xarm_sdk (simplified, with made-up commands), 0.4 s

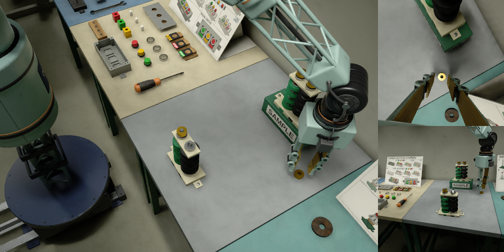R 714 -724 61, -2 2 -100, 78 -63 -2, 44. Camera 159 -1014 970, 29 52 -81, 87 -49 0
arm.set_servo_cartesian([714.0, -723.6, 61.3, -178.6, -0.1, 51.1])
arm.set_gripper_position(215)

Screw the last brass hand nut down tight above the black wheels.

arm.set_servo_cartesian([715.6, -724.7, 51.3, -180.1, 0.1, 51.3])
